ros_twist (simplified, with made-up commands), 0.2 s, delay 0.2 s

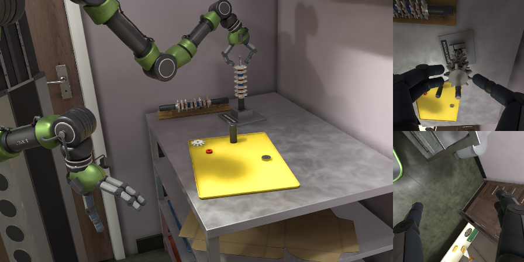R 304 -238 904, 57 -6 -82, 82 -7 57, 126, tips 0 -75 146, 12 74 147, -12 74 147. L 483 660 1039, 0 0 -100, 94 35 0, 45, tips 0 31 130, 12 -30 131, -12 -31 131. Base. Camera 699 -939 1435, -24 89 -39, 97 22 -7

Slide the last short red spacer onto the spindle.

right_twist: {linear: {x: -0.001, y: 0.002, z: 0.001}, angular: {x: 0.00, y: 0.00, z: 0.00}}
right_gripper: {position: 0.126}
right_thumb: {thumb_x: 0.000, thumb_y: 0.000, thumb_z: 0.000}
right_index: {index_x: 0.000, index_y: 0.000, index_z: 0.000}
right_middle: {middle_x: 0.000, middle_y: 0.000, middle_z: 0.000}
left_twist: {linear: {x: -0.013, y: 0.035, z: 0.015}, angular: {x: 0.00, y: 0.01, z: -0.04}}
left_gripper: {position: 0.036}
left_thumb: {thumb_x: 0.000, thumb_y: 0.000, thumb_z: 0.000}
left_index: {index_x: 0.000, index_y: -0.002, index_z: -0.005}
left_middle: {middle_x: 0.000, middle_y: 0.001, middle_z: -0.005}
cmd_vel: {linear: {x: 0.000, y: 0.000}, angular: {z: 0.00}}
